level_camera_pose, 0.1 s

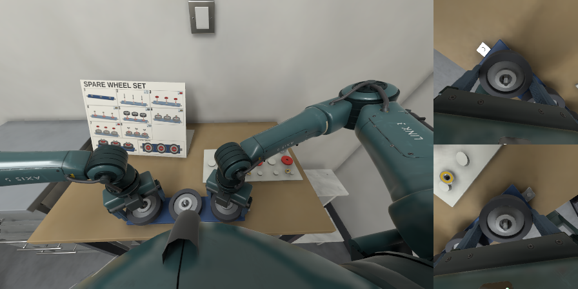R 31 443 189, 0 100 0, 89 0 -46, 100. L -219 443 180, 0 100 0, 84 0 54, 99. Base. Head -10 45. Camera 484, 0 70 71, 100 0 0
R508611297500600500589500454100 L445611295500600500584500554099 B500500500 E500500

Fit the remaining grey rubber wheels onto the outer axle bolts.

R508611297500600500589500454110 L445611295500600500584500554109
